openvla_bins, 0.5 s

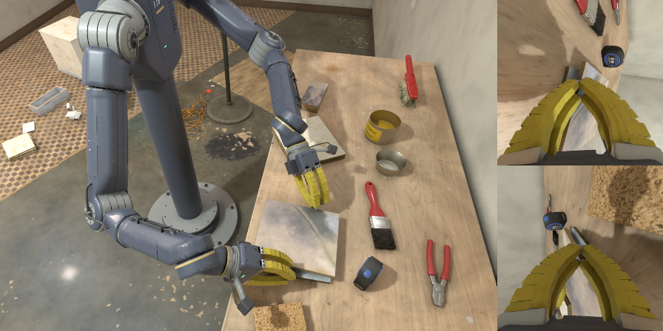R 96 251 731, 86 28 43, -50 61 62, 0. L 195 110 855, 35 94 -4, 23 -13 -96, 0. Camera 1640, -1 -66 -75

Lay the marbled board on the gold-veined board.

130 103 131 129 134 134 0 139 107 127 127 132 131 0
